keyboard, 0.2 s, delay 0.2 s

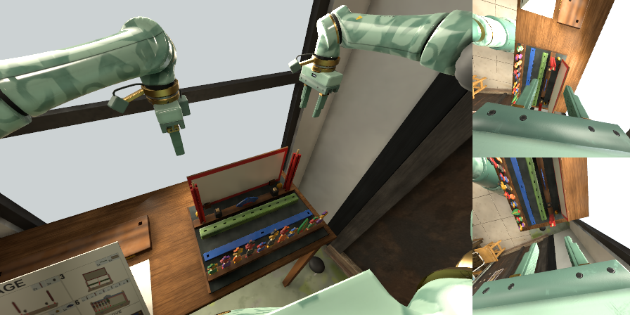R 235 291 529, 0 100 1, -40 -1 92, 52. L -149 292 358, 0 100 0, -41 0 91, 52. Base. Camera 759, 0 69 72, 100 0 0

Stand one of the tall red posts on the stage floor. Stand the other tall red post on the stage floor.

B 4 -2 -0.2
